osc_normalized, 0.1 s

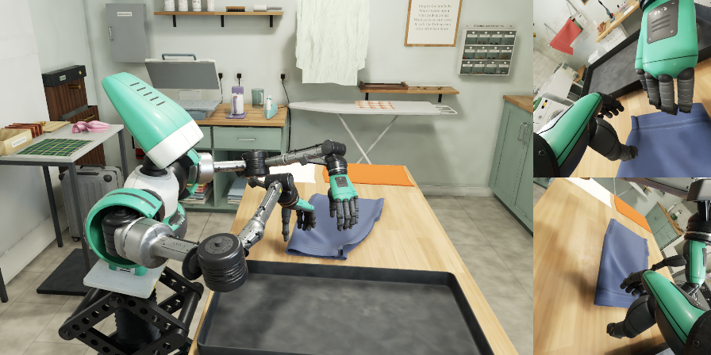R 469 51 240, 1 0 -100, 50 86 0, 70, tips 15 4 125, 21 90 125, 4 90 126, -12 90 122, -28 90 109. L 599 98 259, 1 0 -100, -25 97 0, 71, tips 15 -4 125, 21 -90 125, 4 -89 125, -12 -90 122, -28 -92 108. Base. Camera 482 -1138 879, -7 93 -37, 100 8 0

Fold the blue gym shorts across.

[0.004, 0.019, -0.009, -0.001, 0.000, 0.028, -0.37, 0.001, 0.018, 0.000, 0.000, -0.031, 0.007, 0.000, -0.026, 0.000, 0.000, -0.026, 0.000, 0.002, -0.023, 0.001, -0.007, -0.023, -0.028, 0.014, -0.001, -0.014, -0.38, 0.000, -0.018, 0.000, 0.000, 0.027, 0.003, -0.003, 0.023, 0.003, 0.000, 0.019, 0.000, 0.000, 0.026, 0.006, 0.000, 0.000, 0.000]
